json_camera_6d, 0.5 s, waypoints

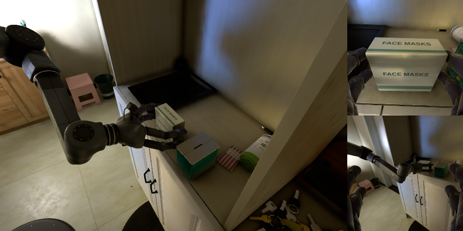R -289 207 94, 23 -60 77, 96 26 -8, 151, tips 22 -87 176, 22 87 176, -22 87 176, -22 -87 176. L -21 27 626, 79 -13 60, 56 56 -62, 126, tips 22 72 176, 22 -73 176, -22 -73 176, -22 73 176. Camera 498, 0 -74 -67
{"right": {"position": [-0.289, 0.207, 0.094], "rotation": [0.155, -0.755, -0.637, 0.961, 0.264, -0.078], "gripper": 0.151, "thumb": [0.022, -0.087, 0.176], "index": [0.022, 0.087, 0.176], "middle": [-0.022, 0.087, 0.176], "ring": [-0.022, -0.087, 0.176]}, "left": {"position": [-0.021, 0.027, 0.626], "rotation": [0.251, -0.821, -0.513, 0.556, 0.556, -0.618], "gripper": 0.126, "thumb": [0.022, 0.072, 0.176], "index": [0.022, -0.073, 0.176], "middle": [-0.022, -0.073, 0.176], "ring": [-0.022, 0.073, 0.176]}}

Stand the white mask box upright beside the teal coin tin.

{"right": {"position": [-0.289, 0.207, 0.094], "rotation": [0.155, -0.755, -0.637, 0.961, 0.264, -0.079], "gripper": 0.151, "thumb": [0.022, -0.087, 0.176], "index": [0.022, 0.087, 0.176], "middle": [-0.022, 0.087, 0.176], "ring": [-0.022, -0.087, 0.176]}, "left": {"position": [-0.078, 0.045, 0.590], "rotation": [0.251, -0.821, -0.513, 0.556, 0.556, -0.618], "gripper": 0.126, "thumb": [0.022, 0.073, 0.176], "index": [0.022, -0.073, 0.176], "middle": [-0.022, -0.073, 0.176], "ring": [-0.022, 0.073, 0.176]}}
